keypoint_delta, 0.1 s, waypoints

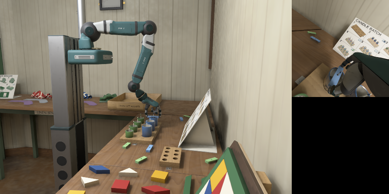R 48 368 1406, 4 98 20, 99 -1 -16, 45, tips 16 6 124, 15 88 125, 6 45 62. Base. Camera 456, 0 17 99, 100 0 0

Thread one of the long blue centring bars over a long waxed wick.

R499500500515500497485500502t500512500i501488500m500499501 B499500500
